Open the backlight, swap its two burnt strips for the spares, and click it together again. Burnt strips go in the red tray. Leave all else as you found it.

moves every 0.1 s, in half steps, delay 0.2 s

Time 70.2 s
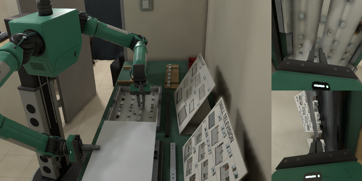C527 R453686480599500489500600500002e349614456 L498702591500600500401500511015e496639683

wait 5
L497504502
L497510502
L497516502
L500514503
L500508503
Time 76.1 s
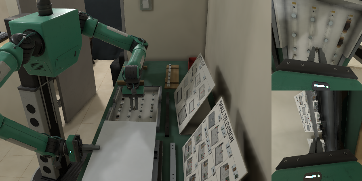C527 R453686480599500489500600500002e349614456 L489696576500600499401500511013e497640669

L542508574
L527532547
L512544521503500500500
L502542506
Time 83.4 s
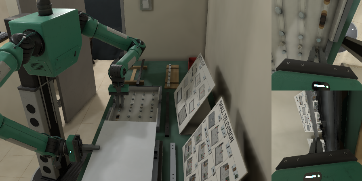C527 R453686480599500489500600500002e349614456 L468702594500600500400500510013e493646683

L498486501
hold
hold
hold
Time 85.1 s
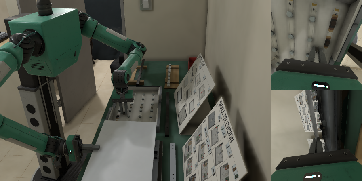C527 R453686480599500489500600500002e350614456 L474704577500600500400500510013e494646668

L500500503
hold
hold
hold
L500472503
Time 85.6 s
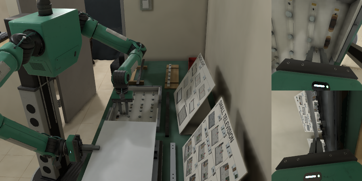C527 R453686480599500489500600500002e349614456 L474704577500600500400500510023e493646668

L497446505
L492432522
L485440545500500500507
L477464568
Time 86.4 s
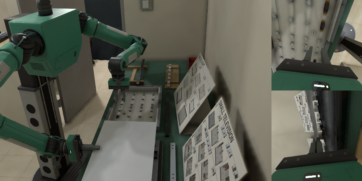C527 R453686480599500489500600500002e349614456 L469692592500600500400500510030e496641679

hold
hold
L498498504
hold
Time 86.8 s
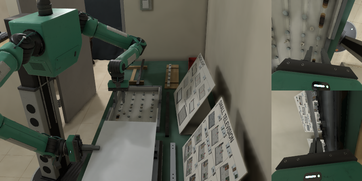C527 R453686480599500489500600500002e349614456 L469696594500600500400500510030e494643683

hold
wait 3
L498518501
L498536501
L498544501498502501500
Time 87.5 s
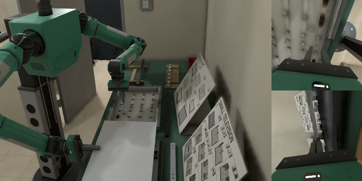C527 R453686480599500489500600500002e349614456 L468696594500600500400500510030e494643683

L500538503
L498522504
hold
L498502501
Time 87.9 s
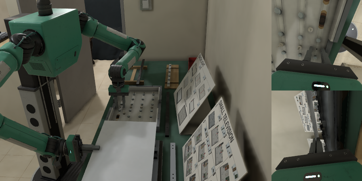C527 R453686480599500489500600500002e349614456 L468704594500600500401500511030e492646684

L498502501500500500470
hold
hold
hold
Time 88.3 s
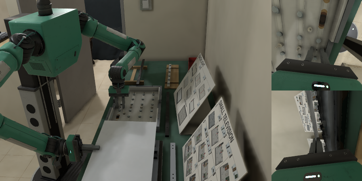C527 R453686480599500489500600500002e350614456 L468705594500600500401500511015e492646684

L500500503
L500492503
L500484503
L498478501
L498478504
L498484504
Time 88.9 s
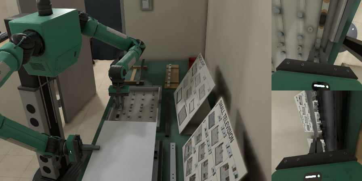C527 R453686480599500489500600500002e349614456 L468704594500600500401500511015e493646684

hold
L498498501
hold
hold
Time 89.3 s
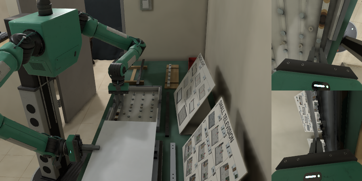C527 R453686480599500489500600500002e349614456 L468701594500600500401500511015e493645684

hold
L500470503
L502440506
L518424519
L535428538502500499500
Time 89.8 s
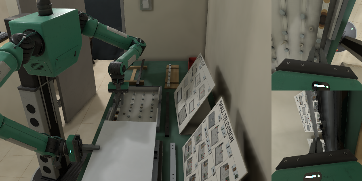C527 R453686480599500489500600500002e349614456 L469697594500600499401500511015e494644683

L562452563500500497500
L578480581500502497500
L589496591
L591498591500502497500
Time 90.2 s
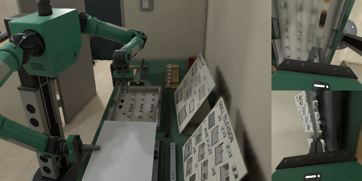C527 R453686480599500489500600500002e350614456 L478685603501600500401501511015e496635692

L590498589
L589500588500500497500
L590500589499500496500
L590498589499502496500
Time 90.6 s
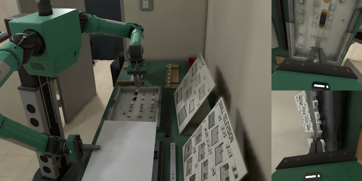C527 R453686480599500489500600500002e349614456 L498684623502600500401502512015e492628713

L589498591
L590500589500502497500
L590500589
L590498589500500497500
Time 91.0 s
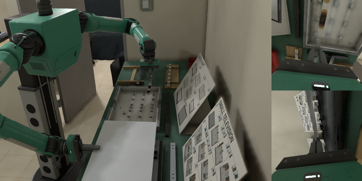C527 R453686480599500489500600500002e349614456 L517685642504600499401504513015e485622728

L590498589500500497500
L590498589499502496500
L590498589499502496500e494484512
L590498589
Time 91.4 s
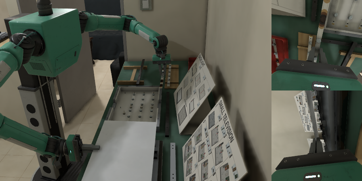C527 R453686480599500489500600500002e349614456 L536685661505600499401505514015e480618735

L591498587502502496500
L592498585
L595498583
L597498579499500496500
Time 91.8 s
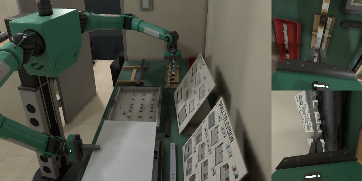C527 R453686480599500489500600500002e349614456 L556685680507600499401507516015e479615737

L601498574501502494500
L600498569
L594508561
L579520550502500496500
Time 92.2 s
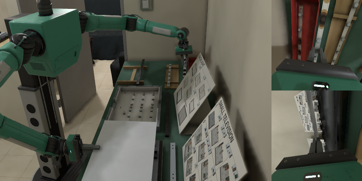C527 R453686480599500489500600500002e349614456 L577685696509600498402509517015e484616731

L549530530
L520536512
L502524503
hold
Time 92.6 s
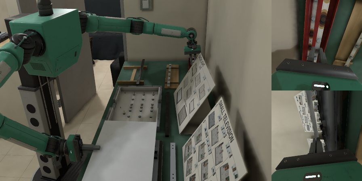C527 R453686480599500489500600500002e349614456 L591690706510599498402510517015e493618715

L497498500
hold
L498502497
L498520497
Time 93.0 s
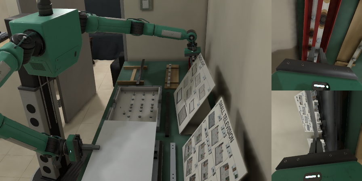C527 R453686480599500489500600500002e349614456 L591692706510599499402510517015e494620713

L498542497
L498550497
L496544498
L496526498
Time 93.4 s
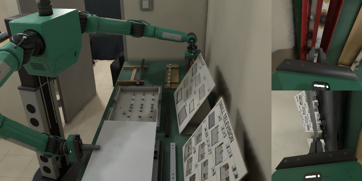C527 R453686480599500489500600500002e349614456 L591698705510599498402510517015e495622710

hold
hold
hold
hold
hold
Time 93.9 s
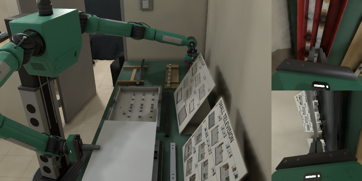C527 R453686480599500489500600500002e349614456 L591703705510599499402510517015e495625707

hold
L496496498
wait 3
L497498500498500501510
L497498500500500500509
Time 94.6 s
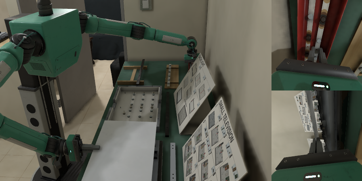C527 R453686480599500489500600500002e349614456 L591703705510599499402510517015e495625707

hold
L495498504500500500500
hold
hold
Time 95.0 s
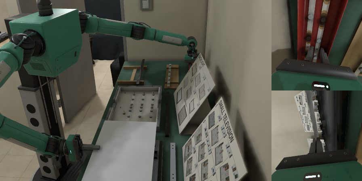C527 R453686480599500489500600500002e349614456 L591703705510599499402510517024e495625707

hold
L497464500
L493432501
L477412500
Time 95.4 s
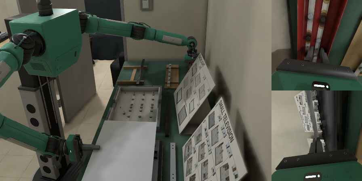C527 R453686480599500489500600500002e349614456 L591703705510600498402510517024e495625707

L454416496500500503506
L415442488499498506500
L381474481499496508500
L364494479500496510500
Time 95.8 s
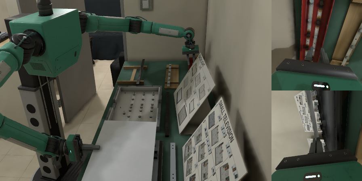C527 R453686480599500489500600500002e349614456 L585686704509600499402509517030e491618720

L365502476501496512500
L382518478500498510500
L405534483499498508500
L441548490
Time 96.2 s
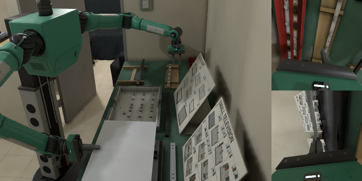C527 R453686480599500489500600500002e349614456 L558685699503600500401503514030e477614740

L472550497
L490532500500500503500
hold
hold
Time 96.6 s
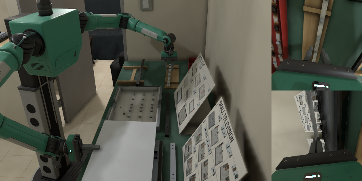C527 R453686480599500489500600500002e349614456 L548694697500600500401500513030e471615745

hold
hold
hold
hold
hold
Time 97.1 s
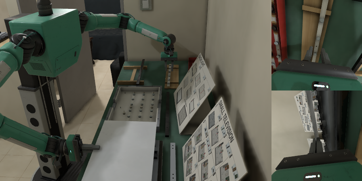C527 R453686480599500489500600500002e349614456 L548695697500600500401500513030e471616744

L497512500e508498494
L499526498
L500530500
L498528501
L499516498
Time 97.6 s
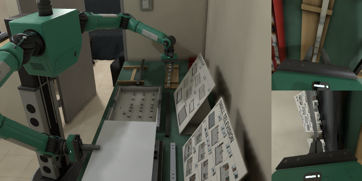C527 R453686480599500489500600500002e349614456 L548698697500600500401500513030e472616744

hold
L498498501
L497498502500500500470
hold
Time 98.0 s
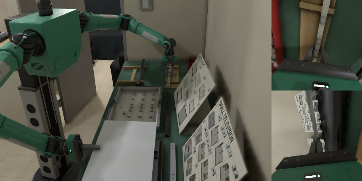C527 R453686480599500489500600500002e349614456 L548702697500600500401500513030e473617743

hold
hold
L498496501
L498488501
L498480501
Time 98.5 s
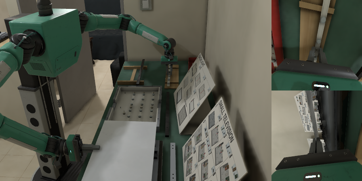C527 R453686480599500489500600500002e349614456 L548702697500600500401500513015e473617743

L498478501
L499478498
L499484498
hold
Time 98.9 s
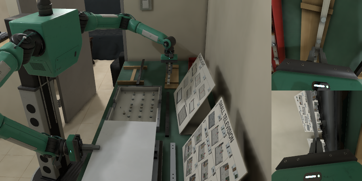C527 R453686480599500489500600500002e349614456 L548698697500600500401500513015e472616744

hold
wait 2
L496470498
L491442492
L473436468
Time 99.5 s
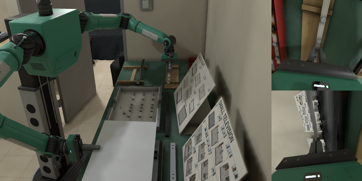C527 R453686480599500489500600500002e349614456 L548697697500600500401500513015e472616744

L449448441
L432468419500498500500
L424486407
L421498402
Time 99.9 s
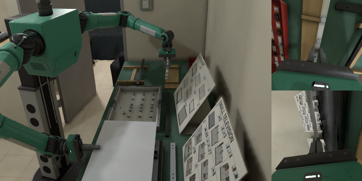C527 R453686480599500489500600500002e349614456 L543686690500600500401500513015e471612746

L420500400
L421500402
L421498402e531516465
L421498402
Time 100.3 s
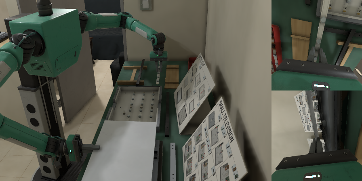C527 R453686480599500489500600500002e349614456 L527684669500600500401500512015e473615743

L422496404
L419498403498498501500
L420498405
L419498403
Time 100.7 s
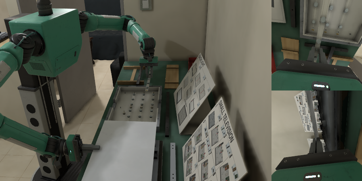C527 R453686480599500489500600500002e349614456 L510684648500600500401500512015e480619735

L422498404e545532414
L422498404
L422498404
L419498403
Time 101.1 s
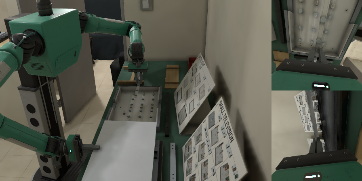C527 R453686480599500489500600500002e349614456 L494684627500600500401500511015e489626719

L422500406
L431506415498498501500
L442516429
L459530454
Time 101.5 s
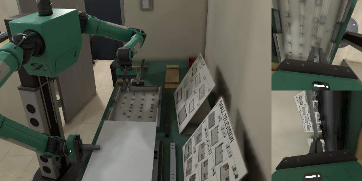C527 R453686480599500489500600500002e349614456 L478684606500600500401500511015e496634696

L476540476
L488548491
L496550498
L498546501
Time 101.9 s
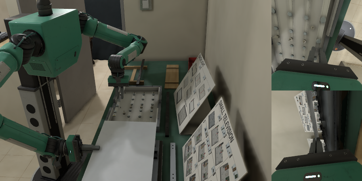C527 R453686480599500489500600500002e349614456 L469691594499600500401499510015e495641683

L500538503499500498500
L500522503
hold
L498500501
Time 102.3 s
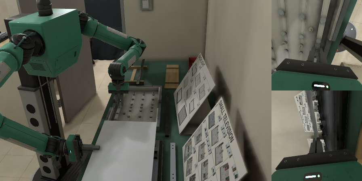C527 R453686480599500489500600500002e349614456 L468701594500600500401500510015e493645683

hold
hold
hold
L501498504
